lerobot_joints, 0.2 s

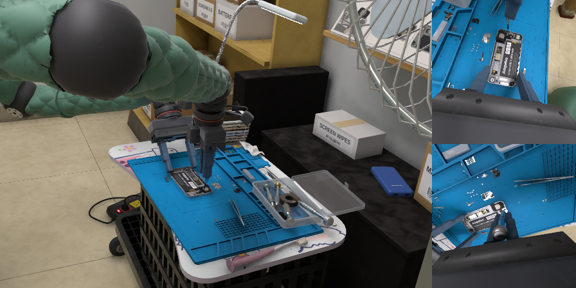R joints 88 24 -110 93 86 -69 60, 777 -1 68, 0 0 -100, 19 -98 0, 10. L joints 20 29 -28 107 61 -74 144, 729 104 24, 22 -64 -74, -94 -33 0, 57. Torso joints 437. Base. Camera 645 -1005 618, 14 89 -43, 99 -12 6
{"right_j1.pos": 87.8, "right_j2.pos": 23.6, "right_j3.pos": -110.2, "right_j4.pos": 92.8, "right_j5.pos": 86.4, "right_j6.pos": -68.8, "right_j7.pos": 59.7, "right_grip.pos": 9, "left_j1.pos": 19.7, "left_j2.pos": 28.6, "left_j3.pos": -27.7, "left_j4.pos": 106.5, "left_j5.pos": 60.6, "left_j6.pos": -73.8, "left_j7.pos": 143.8, "left_grip.pos": 51, "t1.pos": 437.0, "forward.pos": 0.0, "left.pos": 0.0, "turn_left.pos": 0.0}

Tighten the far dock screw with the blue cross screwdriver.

{"right_j1.pos": 87.6, "right_j2.pos": 23.8, "right_j3.pos": -110.1, "right_j4.pos": 93.1, "right_j5.pos": 86.0, "right_j6.pos": -68.7, "right_j7.pos": 79.1, "right_grip.pos": 0, "left_j1.pos": 19.6, "left_j2.pos": 28.6, "left_j3.pos": -27.8, "left_j4.pos": 106.4, "left_j5.pos": 60.2, "left_j6.pos": -73.7, "left_j7.pos": 143.8, "left_grip.pos": 52, "t1.pos": 437.0, "forward.pos": 0.0, "left.pos": 0.0, "turn_left.pos": 0.0}
